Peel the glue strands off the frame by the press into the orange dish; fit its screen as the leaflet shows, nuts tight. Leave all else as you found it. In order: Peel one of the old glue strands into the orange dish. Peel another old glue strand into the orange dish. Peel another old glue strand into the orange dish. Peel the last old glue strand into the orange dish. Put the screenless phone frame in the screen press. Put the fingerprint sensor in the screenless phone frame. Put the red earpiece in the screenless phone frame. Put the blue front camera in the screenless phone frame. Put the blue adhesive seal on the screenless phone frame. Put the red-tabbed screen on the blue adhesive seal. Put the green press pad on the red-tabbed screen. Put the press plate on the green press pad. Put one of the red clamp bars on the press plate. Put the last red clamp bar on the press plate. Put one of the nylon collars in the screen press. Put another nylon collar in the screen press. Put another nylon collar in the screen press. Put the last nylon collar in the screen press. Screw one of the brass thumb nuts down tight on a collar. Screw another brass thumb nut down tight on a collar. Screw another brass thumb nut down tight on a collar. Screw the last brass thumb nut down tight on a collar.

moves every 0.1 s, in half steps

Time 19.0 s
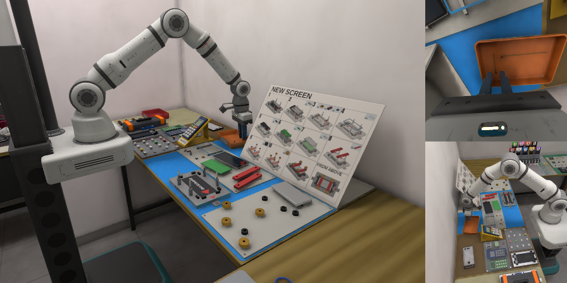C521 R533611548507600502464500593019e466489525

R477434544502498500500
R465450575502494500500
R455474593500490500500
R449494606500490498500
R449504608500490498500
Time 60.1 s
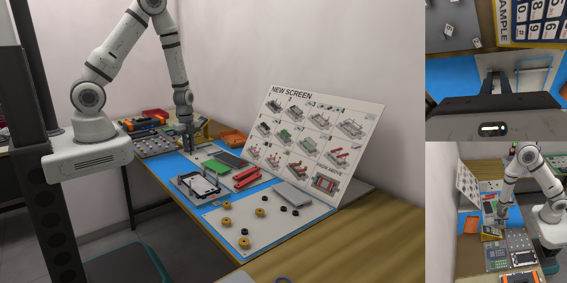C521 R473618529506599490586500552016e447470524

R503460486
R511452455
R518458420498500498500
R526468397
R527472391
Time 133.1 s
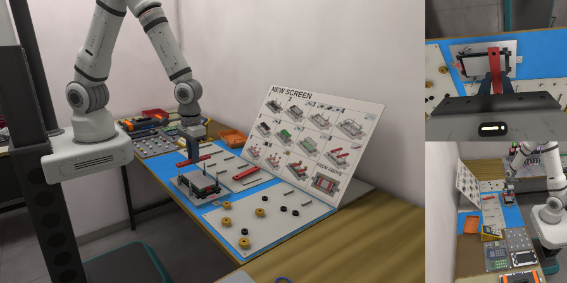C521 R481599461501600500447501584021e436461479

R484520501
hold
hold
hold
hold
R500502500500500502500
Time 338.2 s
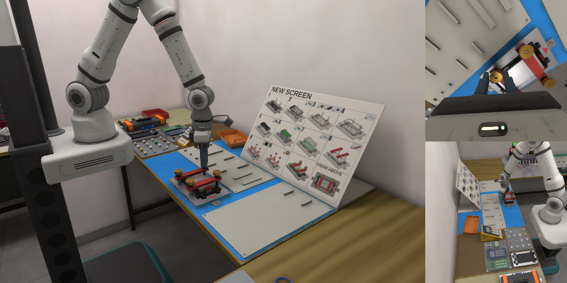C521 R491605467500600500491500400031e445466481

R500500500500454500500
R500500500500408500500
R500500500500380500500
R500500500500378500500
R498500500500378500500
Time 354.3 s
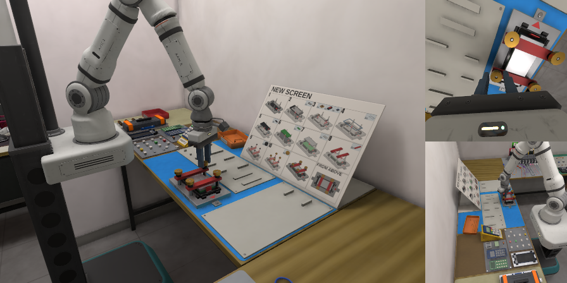C521 R491605467501600500449500414031e445466481

hold
R500500500
hold
hold
R500500500500548500486
R500500500500594500500
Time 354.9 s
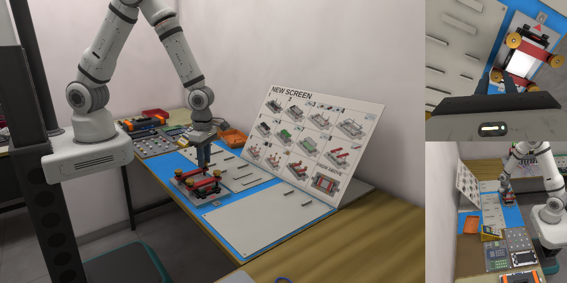C521 R491605467500600500443500418031e445466481

R500500500500620500500
R500500500500620500500
R500500500500622500500
R500500500500622500500
R500500500500622500493
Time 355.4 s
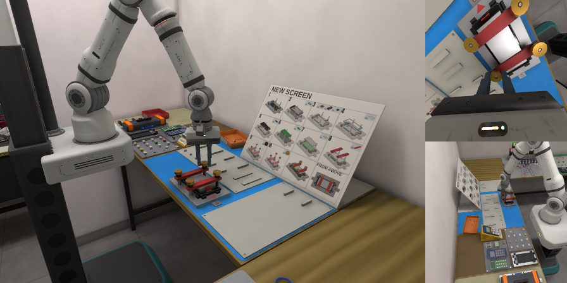C521 R491605467500600500400500507024e445466481

R500500500500622500500
R500500500500622500500
R500500500500622500500
R500500500500622500500
R500500500500622500500
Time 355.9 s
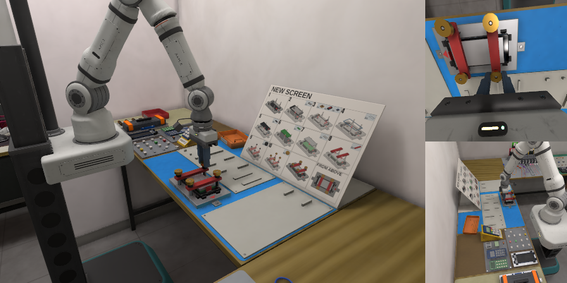C521 R491605467501600500456500590024e445466481

R500500500500622500500
R500500500500622500500
R500500500500622500500
R500500500500622500500
R500500500500622500500
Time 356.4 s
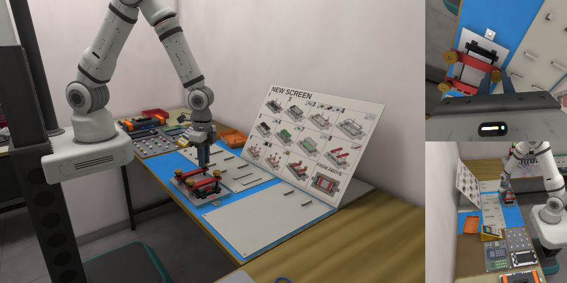C521 R491605467501600500556500583024e445466481

R500500500500622500500
R500500500500622500500
R500500500500622500500
R500500500500622500500
R500500500500622500500
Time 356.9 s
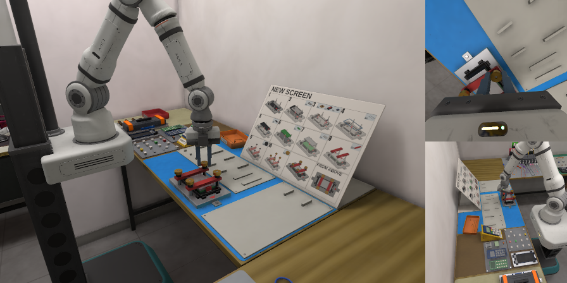C521 R491605467500600500600500493024e445466481

R500500500500622500500
R500500500500622500500
R500500500500624500500
R500500500500624500500
R500500500500622500500
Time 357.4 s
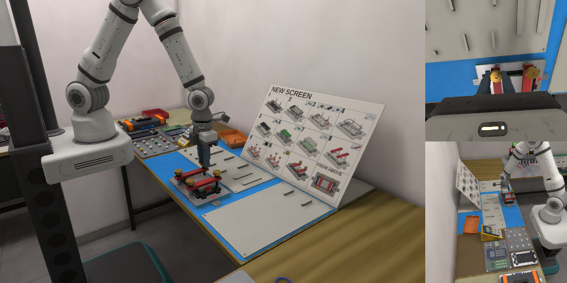C521 R491605467500600500543500410024e445466481

R500500500500614500510
R500500500500576500507
hold
hold
hold
hold
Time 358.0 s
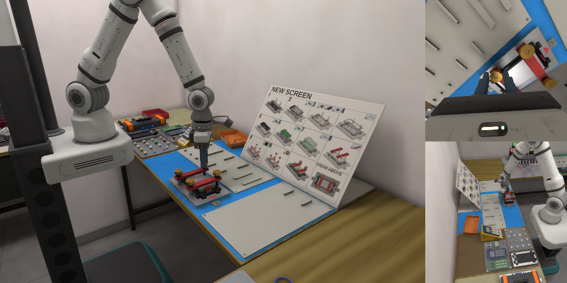C521 R491605467500600500491500400031e445466481

R500500500500454500500
R500500500500408500500
R500500500500380500500
R500500500500378500500
R500500500500378500500
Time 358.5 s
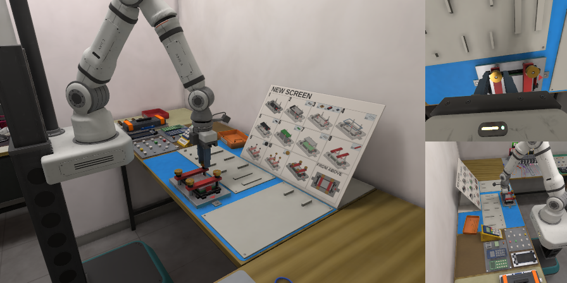C521 R491605467500600500558500418031e446466481

R500500500500378500500
R500500500500378500500
R500500500500378500500
R500498500500378500500
R500498500500378500500
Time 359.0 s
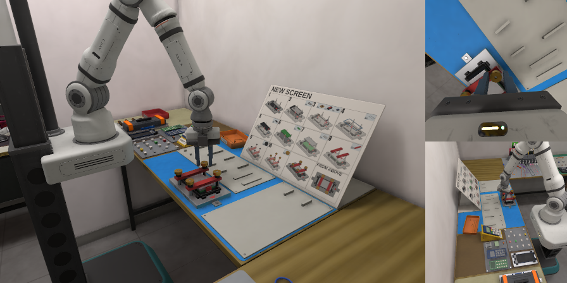C521 R491605467501600500600499509031e445466481

R500500500500378500500
R500500500500378500500
R500500498500378500500
R500500500500378500500
R500500500500378500500
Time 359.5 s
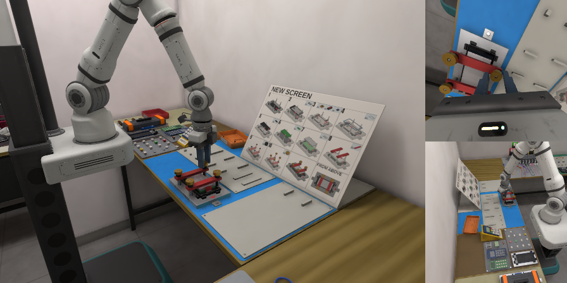C521 R491605467501600500542500591031e445466481

R500500500500378500500
R500500500500378500500
R498500500498378500500
R500500500498378500500
R500498500500378500500
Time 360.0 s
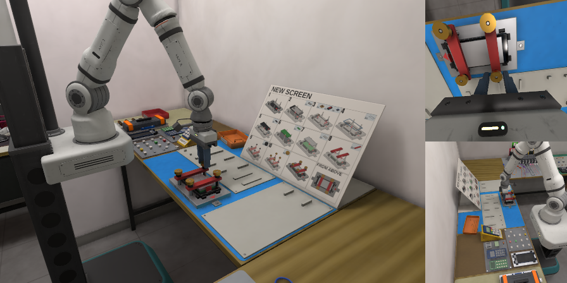C521 R491605467501600500442501582031e445466481

R500498500500378500500
R500500500500378500500
R500500500498378500500
R500500500500378500500
R500500500500378500500
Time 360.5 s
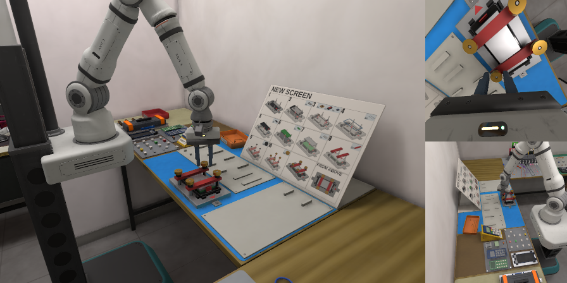C521 R491605467501600500400501491031e445466481

R500500500500378500500
R500500500500378500500
R500500500500386500500
R500500500500426500500
R500500500500468500500
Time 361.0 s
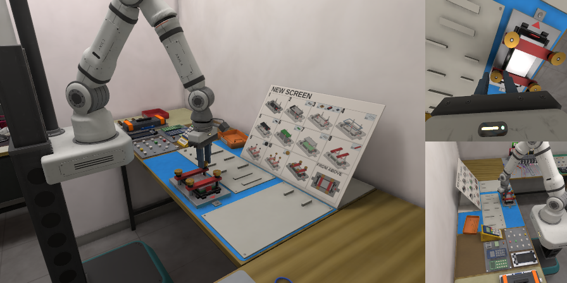C521 R491605467500600500448500414031e446466481

hold
hold
R498498500500548500486
R500500500500594500500
R500500500500620500500
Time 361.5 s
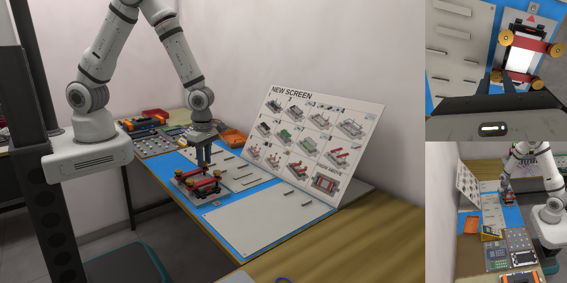C521 R491605467500600500428500431025e445466481

R500500500500620500500
R500500500500622500500
R500500500500622500492
R500500500500622500500
R500500500500622500500
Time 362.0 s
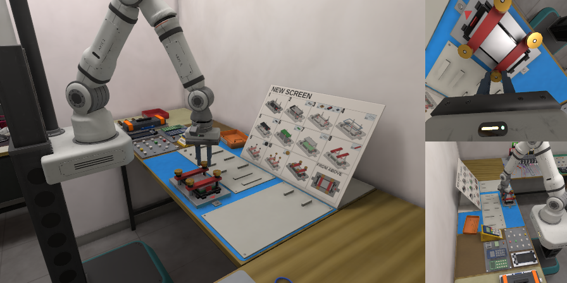C521 R491605467501600500404501528024e445466481

R500500500500622500500
R500500500500622500500
R500500500500622500500
R502500500500622500500
R502500500500622500500
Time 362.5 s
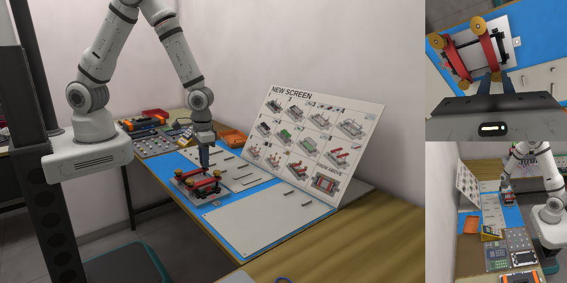C521 R491605467501600500476500597024e445466481

R502500500500622500500
R502500500500622500500
R502500498500622500500
R502500498500622500500
R500500498500622500500
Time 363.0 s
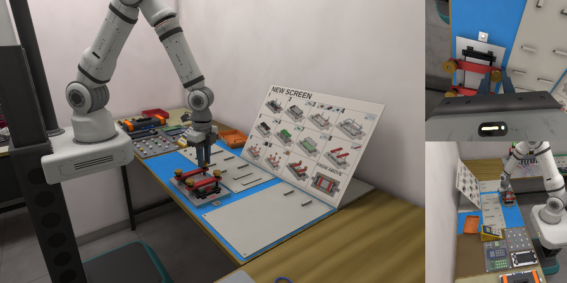C521 R491605467501600500572500570024e445466481

R500500498500622500500
R500500498500622500500
R500500498500622500500
R500500498500622500500
R500502498500624500500
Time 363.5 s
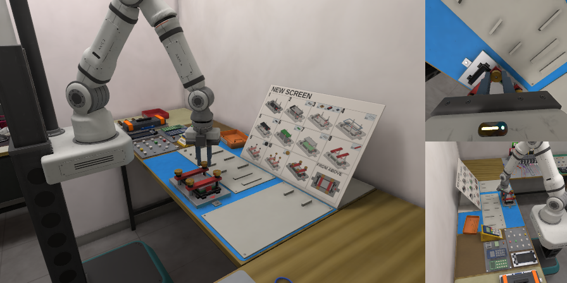C521 R491605467500600500596500473024e446466481

R500502498500624500500
R500502498500622500500
R500502498500622500500
R500502498500622500500
R500502500500614500510
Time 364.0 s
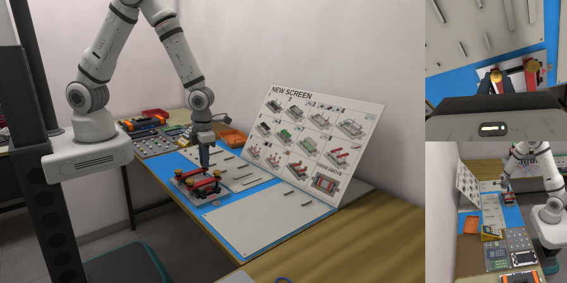C521 R491606467500600500524500403024e446466481

R500502500500576500507
hold
R500500500500506500500
hold
hold
hold
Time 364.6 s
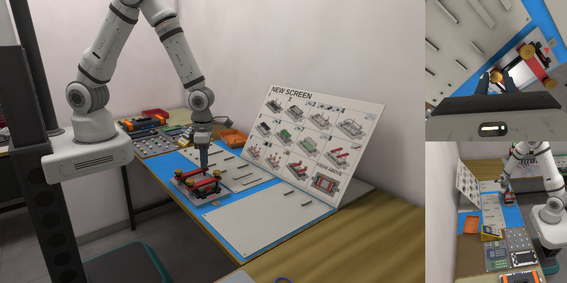C521 R491606467500600500491500400031e446467481

R500500500500454500500
R500500500500406500500
R500500500500380500500
R500498500500378500500
R500498500500378500500
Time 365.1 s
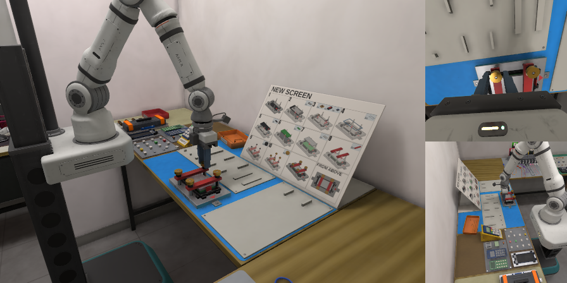C521 R491606467500600500558500418031e446467481

R500500500500378500500
R500500500500378500500
R500500500500378500500
R500498500500378500500
R498500500500378500500
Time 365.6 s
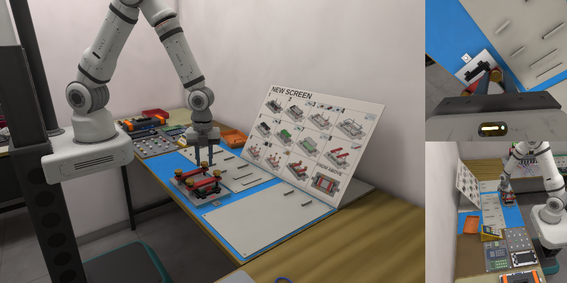C521 R491606467501600500600499509031e446466481

R500500500500378500500
R500500500500378500500
R500500500500378500500
R500500500500378500500
R500498500500378500500
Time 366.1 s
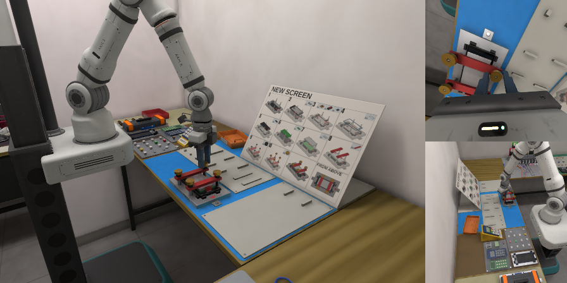C521 R491606467501600500542500591031e446466481

R500498500500378500500
R500500500500378500500
R500500498500378500500
R500500498498378500500
R500498500498378500500
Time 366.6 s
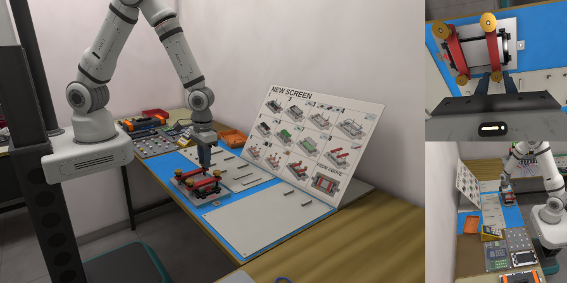C521 R491606467501600500442500582031e446466481

R498500502500378500500
R500500500500386500500
R500500500500426500500
R500498500500468500500
hold
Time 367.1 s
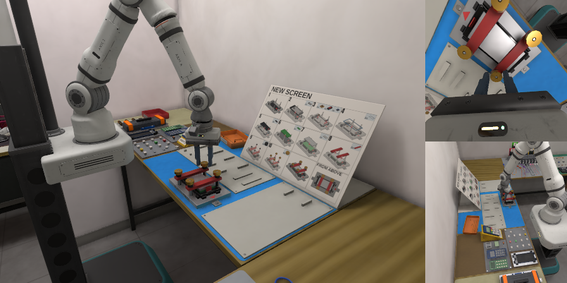C521 R491605467501600500402500520031e445466481

hold
hold
R500500500500524500486
R500500500500552500500
R500500500500584500500
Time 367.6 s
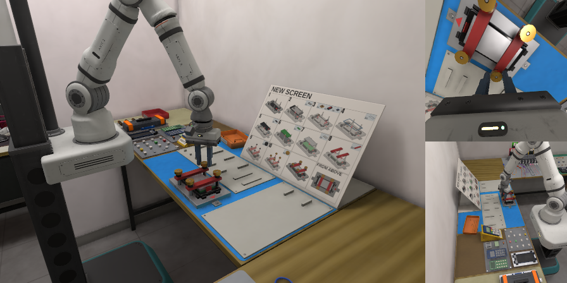C521 R491605467500600500409500541027e445466481

R500500500500606500500
R502500500500618500500
R502500500500622500500
R502500500500622500500
R502500500500622500500
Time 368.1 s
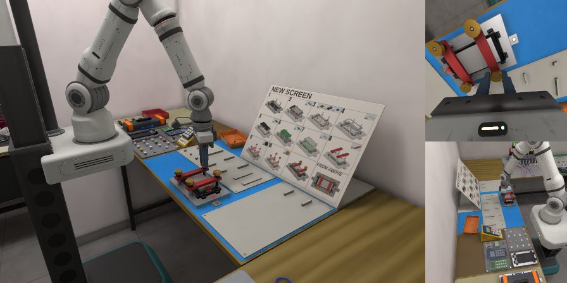C521 R491605467501600500487500599026e445466481

R502500500500622500500
R502500500500622500500
R502500498500622500500
R502500498500622500500
R502500498500622500500
